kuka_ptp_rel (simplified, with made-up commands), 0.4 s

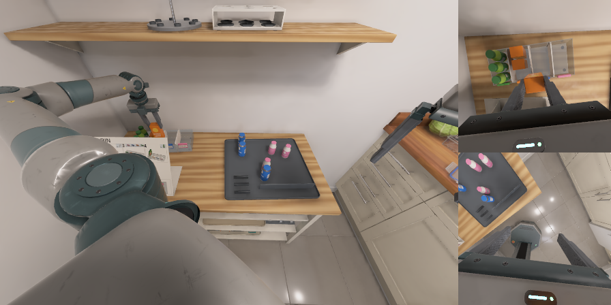R joints 120 28 -97 108 -63 90 -102, 515 -86 456, 0 0 -100, 0 -100 0, 128. L joints 84 108 -95 89 -93 71 32, 304 832 201, 11 13 -99, 77 -64 0, 47. Torso joints 816. Base. Head 45 47. Camera 110 60 721, 48 48 -73, 71 -71 0

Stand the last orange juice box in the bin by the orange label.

R: PTP_REL {A1 -0.04, A2 0.06, A3 -0.02, A4 -0.02, A5 -0.03, A6 -0.01, A7 -0.08}
L: PTP_REL {A1 1.03, A2 0.19, A3 -0.89, A4 -5.29, A5 1.55, A6 0.21, A7 -6.36}
L: GRIP(37.4)
